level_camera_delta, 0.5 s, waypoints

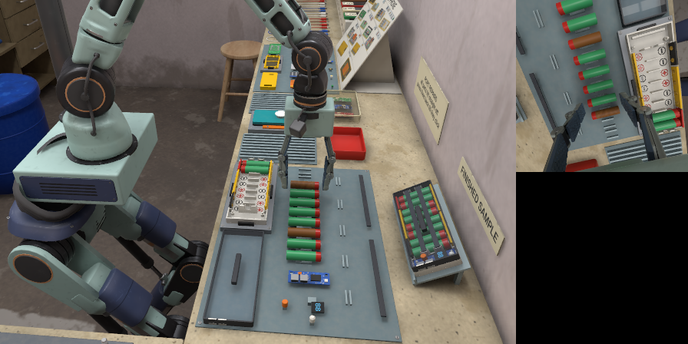R 98 568 795, 0 100 -1, -100 0 9, 75. Camera 1421, 0 57 82, 100 1 0

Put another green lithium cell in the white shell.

R501508500
